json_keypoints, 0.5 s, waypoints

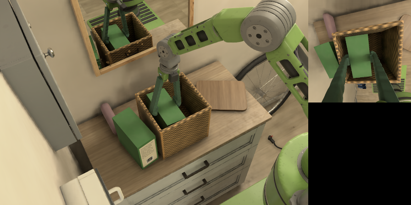R 621 298 214, -1 13 -99, -1 -99 -13, 89. Camera -107 649 1307, 56 -23 -80, -47 -88 -8
{"arm": {"points": [622.6, 282.5, 332.7, 621.8, 352.0, 220.7, 620.9, 243.6, 206.8]}}

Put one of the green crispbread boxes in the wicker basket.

{"arm": {"points": [622.8, 283.6, 328.9, 621.8, 359.6, 217.1, 620.9, 236.0, 202.4]}}
